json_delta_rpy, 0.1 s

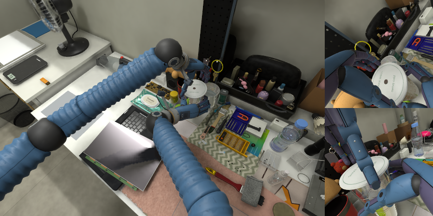R 1046 74 108, 86 31 -41, 38 -92 8, 87, tips 14 -10 144, 23 92 142, 6 92 142, -11 89 138. L 1044 73 182, 3 -1 -100, -95 31 -3, 113, tips 15 22 141, 23 -105 143, 6 -107 142, -10 -107 137. Camera 594 -157 714, 44 41 -80, 60 -80 -8

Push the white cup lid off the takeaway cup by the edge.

{"right": {"grip": 0.62}, "left": {"position": {"x": 0.0, "y": 0.4, "z": -2.8}, "grip": 0.94, "thumb": {"thumb_x": 0.1, "thumb_y": -2.7, "thumb_z": 1.1}, "index": {"index_x": -0.1, "index_y": 1.6, "index_z": -0.2}, "ring": {"ring_x": 0.0, "ring_y": 1.7, "ring_z": 0.0}}}
